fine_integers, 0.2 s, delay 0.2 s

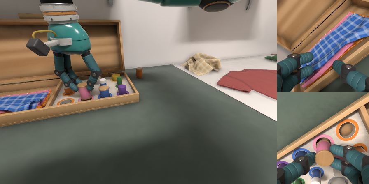R 507 -20 64, 8 -4 -100, 59 81 1, 18, tips 0 -18 145, 12 19 146, -12 17 147. L 485 243 84, 88 -10 -47, -41 -66 -63, 29, tips 0 24 145, 12 -23 147, -12 -23 147. Base. Head -24 30. Camera 183 -37 208, 79 -35 -50, -41 -91 0
50682,-1966,6358,9525,28989,-262,1842,0,-1763,14533,1151,1873,14619,-1152,1705,14673,48528,24321,8381,-21880,10577,-13798,2917,0,2368,14538,1151,-2262,14660,-1152,-2256,14667,0,0,0,-4179,5239

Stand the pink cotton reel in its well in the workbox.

50554,-1902,5875,9524,28991,-261,363,0,-1371,14408,1152,1550,14537,-1151,1293,14543,48523,24319,8378,-21881,10577,-13797,2982,0,2377,14536,1152,-2354,14683,-1152,-2295,14622,17,-7,-3,-4177,5239
